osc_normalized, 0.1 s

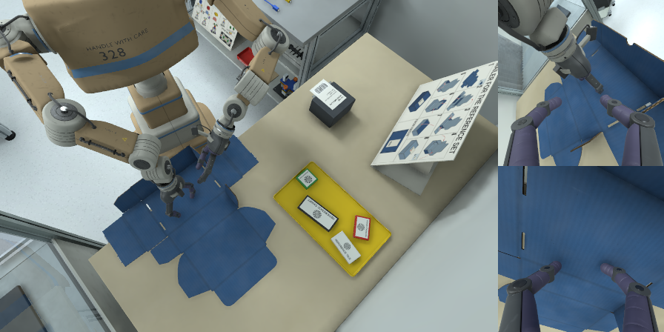R 526 -84 822, 24 4 -97, -51 86 -9, 60, tips 0 -39 146, 0 38 146. L 495 8 944, 27 -71 -65, -80 21 -57, 60, tips 0 38 146, 0 -38 146. Base. Camera 873 -12 1860, -33 17 -93, 48 88 -1

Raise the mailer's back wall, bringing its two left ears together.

[0.000, 0.000, 0.000, 0.000, 0.000, 0.000, -0.11, 0.000, 0.000, 0.000, 0.000, 0.000, 0.000, 0.079, 0.017, -0.018, -0.118, 0.185, 0.188, 0.05, 0.000, 0.000, 0.000, 0.000, 0.000, 0.000, 0.000, 0.000, 0.000]
